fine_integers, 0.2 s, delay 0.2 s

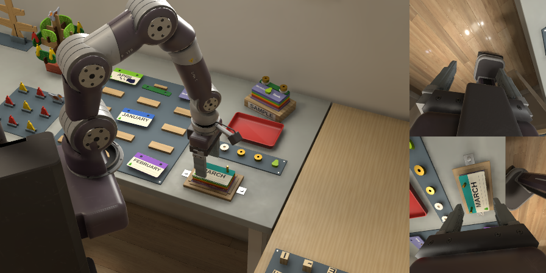R 91 -471 69, 0 -1 -100, -70 71 -1, 68. L 450 235 101, 0 0 -100, 0 -100 0, 94. Base. Camera -987 -95 1235, 69 -24 -69, -35 -94 -3
9057,-47144,6910,-11949,29049,-177,6813,45042,23537,10050,-31394,-1,24,9400,0,0,0

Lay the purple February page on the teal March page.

14359,-40350,6900,-11278,29326,-107,6813,45072,23612,10013,-31410,1,16,9400,-2,10,1
